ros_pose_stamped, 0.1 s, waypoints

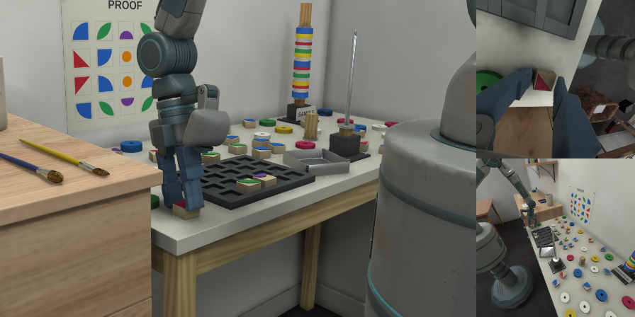R 472 74 29, -29 5 -96, -94 17 29, 42. Base. Camera -76 704 348, 56 -78 -28, -80 -60 4
pose: {position: {x: 0.4717, y: 0.0742, z: 0.0293}, orientation: {x: 0.636, y: -0.758, z: -0.114, w: 0.094}}
gripper: {position: 0.0418}
base: {forward: 0.0000, left: 0.0000, turn_left: 0.000}

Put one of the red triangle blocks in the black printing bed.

pose: {position: {x: 0.4714, y: 0.0742, z: 0.0294}, orientation: {x: 0.636, y: -0.757, z: -0.114, w: 0.094}}
gripper: {position: 0.0005}
